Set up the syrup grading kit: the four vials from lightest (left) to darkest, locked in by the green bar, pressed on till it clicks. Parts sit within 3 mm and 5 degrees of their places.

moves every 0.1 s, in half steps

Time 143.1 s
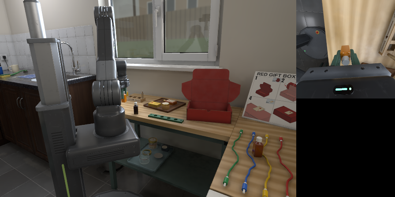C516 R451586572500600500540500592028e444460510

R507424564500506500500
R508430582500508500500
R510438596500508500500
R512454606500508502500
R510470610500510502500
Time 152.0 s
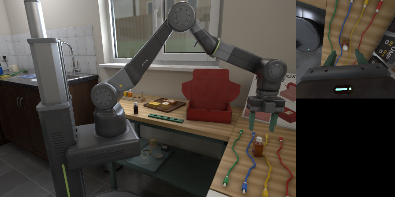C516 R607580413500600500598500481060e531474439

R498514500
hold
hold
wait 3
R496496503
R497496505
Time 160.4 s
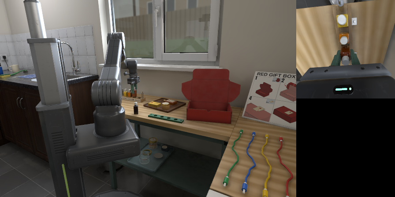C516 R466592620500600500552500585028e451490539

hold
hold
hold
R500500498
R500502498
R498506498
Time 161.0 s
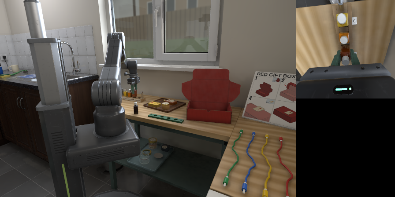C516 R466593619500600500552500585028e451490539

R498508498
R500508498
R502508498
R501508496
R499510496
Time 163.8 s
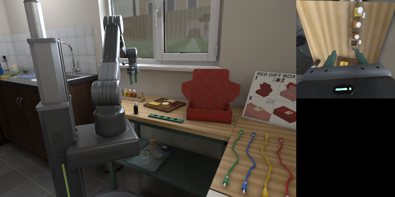C516 R468568601500600500541500591060e452467520

R511464387498474500500
R513476382500474500500
R514488380500474500500
R515500382498474500500
R513516384498476500500
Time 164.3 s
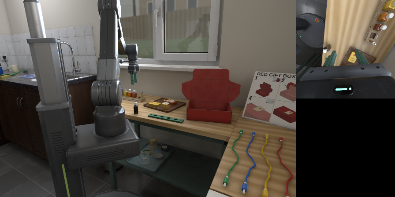C516 R472563569500600500518500598060e454451496

R513528386500478500500
R511538399500482500500
R510546415498486500500
R508548438498492500500
R505544457
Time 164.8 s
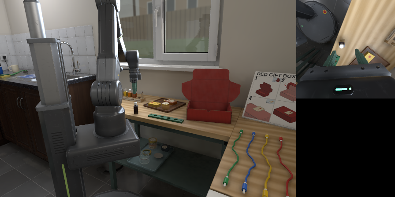C516 R474573546500600500503500600060e455446486

R504538473
R502530486
R501522494
R500514498
R500506498
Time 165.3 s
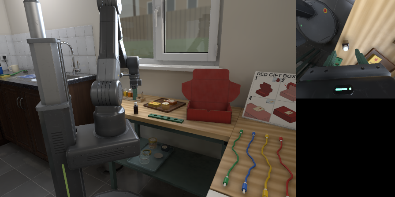C516 R475581541500600500502500600060e455448490

R502502498
hold
hold
hold
R500522498
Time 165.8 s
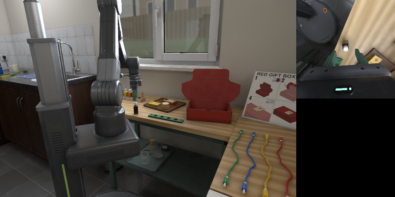C516 R475582541500600500502500600060e456448491

R502548498
R502564500502500500500
R502566498
R500556498
R500542498
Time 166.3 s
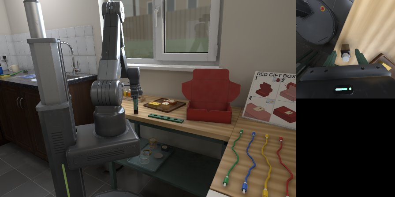C516 R475599541500600500502500600060e457456505

R500522498
R500506498
hold
hold
R502498498500500500460
R502498498500500500460
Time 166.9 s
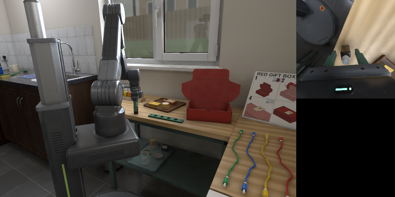C516 R475601541500600500502500600060e457458508

R500500500500500500460
R500500500500500500460
R500500498500500500465
hold
R500496498
R500478498
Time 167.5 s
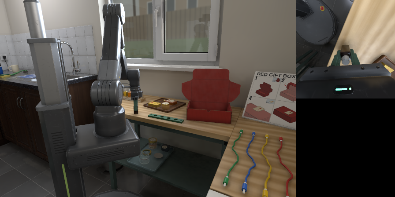C516 R475600541500600500502500600028e457458508

R500458500
R502440510500502500500
R500428524500506500500
R500420549500512500500
R501422569500516500500
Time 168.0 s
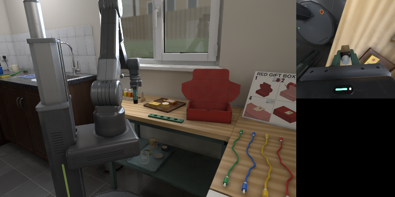C516 R475582549500600500509500600028e456451496

R500430585500522500500
R500438595500524500500
R501450603500526500500
R502462607500528500500
R500474609502528500500
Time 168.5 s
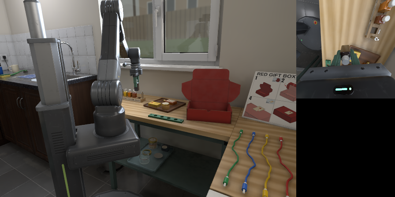C516 R475568577500600499533500594028e455454503

R501486611502526500500
R502502611500524500500
R504516607502520500500
R502532595502516500500
R503542579502512500500
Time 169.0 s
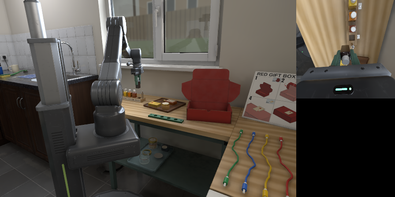C516 R476572606500600499551501586028e456470523

R504552558502508500500
R502558538
R501562518
R501560504
R500548498
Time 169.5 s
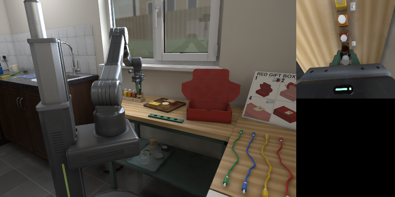C516 R476589613500600500553500585028e456483535

R500534498
R500518498
hold
hold
R499498496
R499500496500500502500
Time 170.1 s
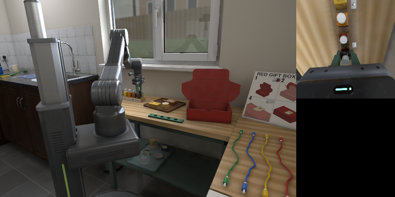C516 R476593613500600500553500585028e456485536

R499504496
R500506498
R500508498
R500508498
R500510498
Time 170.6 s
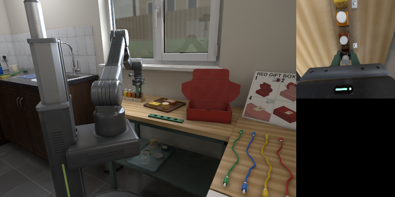C516 R476595613500600500553500585028e457486537

R500510498
R500510498
R500508498
R500508498
R500508498
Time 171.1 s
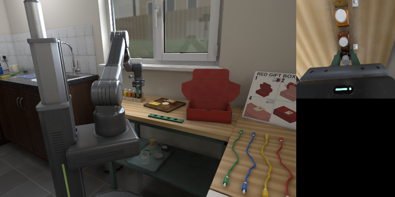C516 R476598613500600500553500585028e457488538

hold
hold
hold
R500498498502500500538
hold
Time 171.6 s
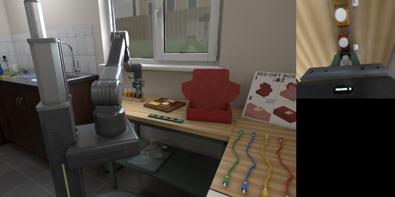C516 R476599613500600501553500585028e457488538

hold
hold
hold
hold
R500486498
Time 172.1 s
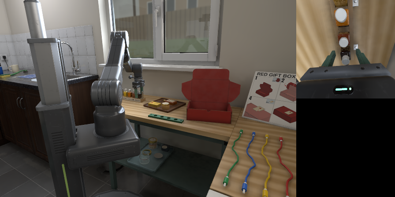C516 R476599613500600501553500585066e457488538

R500466498
R500444498
R501426496
R506420487
R513426469
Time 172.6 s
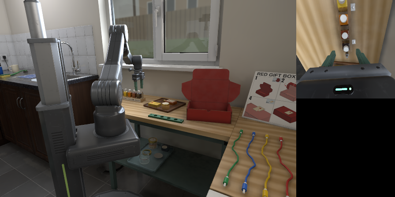C516 R477581611500600501553499585066e457480532

R524432447
R532436428
R542444410
R548456399498498500500
R549468392
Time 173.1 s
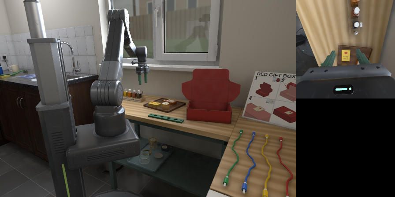C516 R488567589499600501552500585066e461463515

R550478390
R552486388
R552496386
R552504386
R552510388500498498500
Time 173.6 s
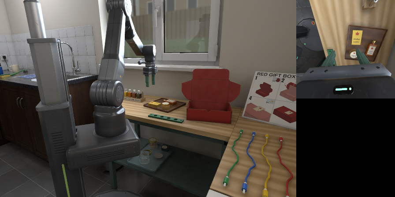C516 R502565558499600501552500585066e466451495

R550518390
R548526390
R549536392
R549544394
R545550403
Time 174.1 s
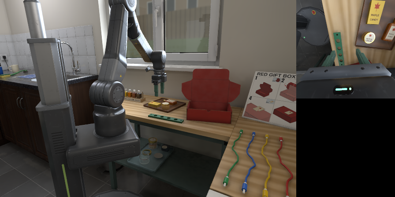C516 R516575528500600501551499586066e472447484

R537554419
R528556436
R521552454
R513544469
R507536483
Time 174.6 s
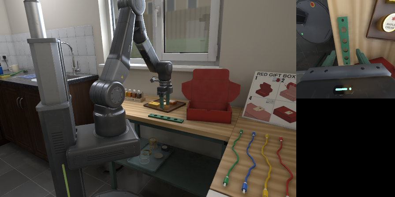C516 R522589515500600501551499586066e481451487

R503526491
R500516498
R500508498
R500504498
hold
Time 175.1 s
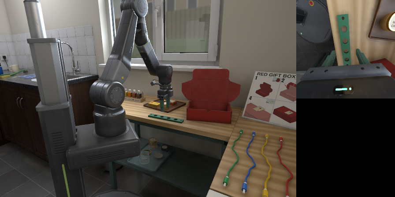C516 R522593514500600500551500586066e484453490

hold
hold
R500518500
R500538500
R500550498
R498552498
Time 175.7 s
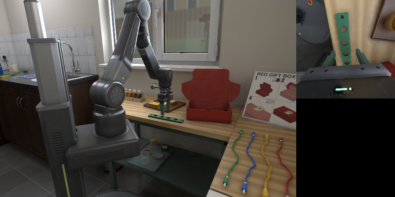C516 R522598515500600500551500586066e488457496

R498546498
R500534498
R500518498500500500500
hold
hold
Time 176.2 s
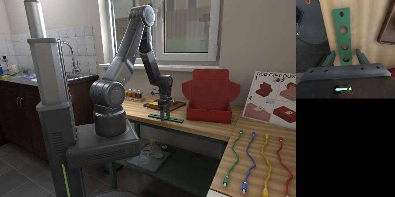C516 R522608515500600500551500586066e492463502

hold
R500498498500500500460
R500498498500500500460
R500498498500500500460
R500498498500500500460
R500498498500500500461
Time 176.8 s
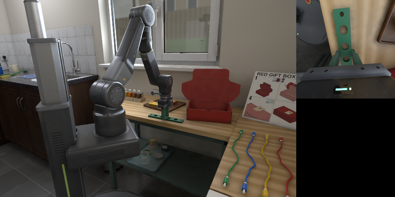C516 R522608515500600500551500586037e492463502

hold
R498486498
R498466498
R491446506
R480434515
